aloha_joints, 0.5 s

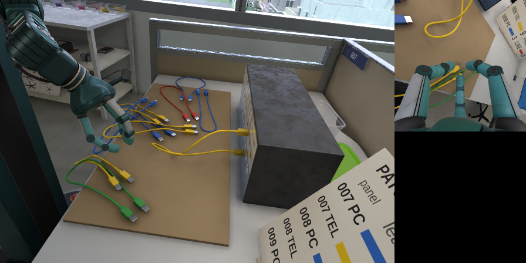R joints 53 -27 118 39 -94 22, 298 -100 96, 58 -25 -77, -3 -96 29, 27, tips 0 -22 152, 19 11 153, -19 11 152. Torso joints 762. Base. Camera 474 -535 442, -2 82 -57, 100 7 7
[0.933, -0.475, 2.055, 0.679, -1.644, 0.378, 0.18, 0.000, -0.022, 0.152, 0.019, 0.011, 0.153, -0.019, 0.011, 0.152, 0.762, 0.000, 0.000, 0.000]

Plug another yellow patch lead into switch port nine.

[1.021, -0.523, 2.060, 0.621, -1.622, 0.387, 0.18, 0.000, -0.022, 0.152, 0.019, 0.011, 0.153, -0.019, 0.011, 0.152, 0.762, 0.000, 0.000, 0.000]
